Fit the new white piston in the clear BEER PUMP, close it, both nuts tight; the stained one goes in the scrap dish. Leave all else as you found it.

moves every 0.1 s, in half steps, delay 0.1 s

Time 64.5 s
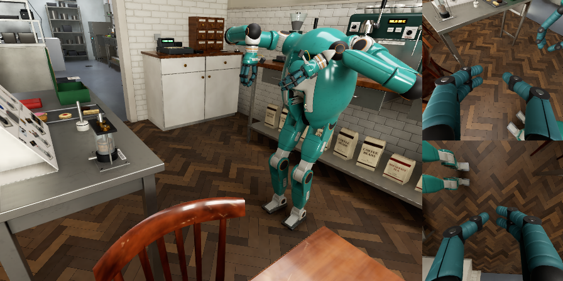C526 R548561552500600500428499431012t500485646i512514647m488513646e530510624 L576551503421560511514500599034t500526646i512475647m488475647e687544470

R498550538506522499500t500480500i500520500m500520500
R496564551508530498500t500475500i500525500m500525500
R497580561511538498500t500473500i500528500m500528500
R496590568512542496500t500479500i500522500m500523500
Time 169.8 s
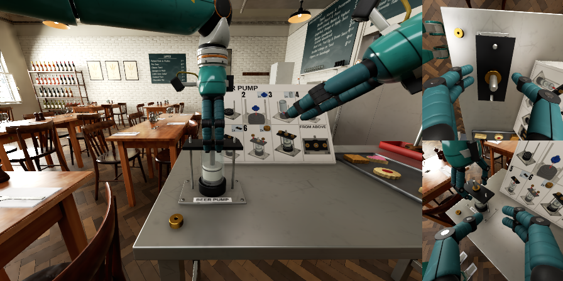C517 R536505315446560559573500568033t500474645i512524646m488525647e631471241 L499520334500600500500500600067t500543645i512458646m488459646e440470288

L496420494500498500500t500496500i500504500m500504500
L474436464500490500500t500488500i500512500m500512500
L450468430500482500500t500488500m500512500
L435494412498476500500t500488500i500512500m500512500
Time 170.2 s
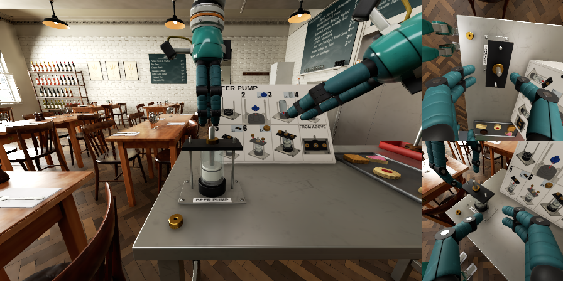C517 R536505315445560559573500568033t500474645i512524646m488525647e631471240 L496507329501600501495499600055t500537645i512464646m488465646e436462287

L433508408498476502500t500499500i500501500m500501500
L448534422498480502500t500493498i500505499m500505499
L464560444498486500500t500495500i500505500m500505500
L480592470t500496500i500504500m500505500
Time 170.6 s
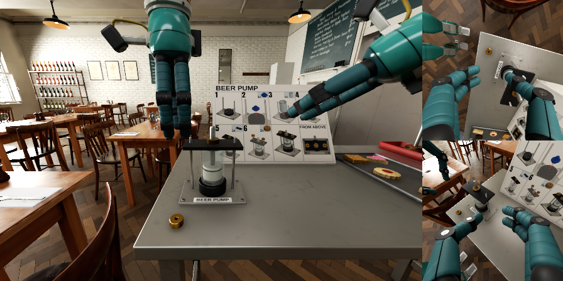C517 R536505315445560559573500568033t500474645i512524646m488525647e631471241 L483511311500600501479499598040t500529645i512471646m488472646e416464284

L492610488498498500500t500498501i500504501
L500606496t500496499i500503499m500503499
L502586498t500499500i500502500m500501500
L500560498t500495499i500504499m500504499
